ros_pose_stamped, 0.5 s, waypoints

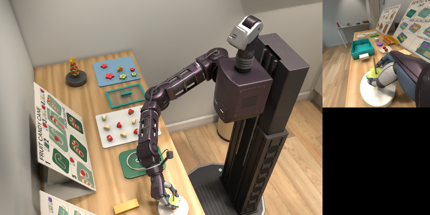R 412 303 941, -59 40 -70, 57 82 0, 18, tips 13 18 104, 13 60 105, 6 38 55, -8 35 49, -18 34 44. Base. Camera 619 842 1968, -20 -69 -70, -96 28 0
pose: {position: {x: 0.4122, y: 0.3032, z: 0.9412}, orientation: {x: -0.274, y: -0.881, z: -0.112, w: 0.368}}
gripper: {position: 0.0181}
thumb: {thumb_x: 0.0126, thumb_y: 0.0178, thumb_z: 0.1044}
index: {index_x: 0.0127, index_y: 0.0596, index_z: 0.1052}
middle: {middle_x: 0.0055, middle_y: 0.0375, middle_z: 0.0550}
ring: {ring_x: -0.0084, ring_y: 0.0350, ring_z: 0.0493}
little: {little_x: -0.0178, little_y: 0.0340, little_z: 0.0445}
base: {forward: 0.0000, left: 0.0000, turn_left: 0.000}

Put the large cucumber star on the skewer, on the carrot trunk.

pose: {position: {x: 0.4122, y: 0.3033, z: 0.9246}, orientation: {x: -0.275, y: -0.882, z: -0.112, w: 0.367}}
gripper: {position: 0.0029}
thumb: {thumb_x: 0.0129, thumb_y: 0.0236, thumb_z: 0.1034}
index: {index_x: 0.0133, index_y: 0.0541, index_z: 0.1042}
middle: {middle_x: 0.0055, middle_y: 0.0375, middle_z: 0.0551}
ring: {ring_x: -0.0085, ring_y: 0.0351, ring_z: 0.0494}
little: {little_x: -0.0174, little_y: 0.0339, little_z: 0.0444}
base: {forward: -0.0001, left: -0.0001, turn_left: 0.000}
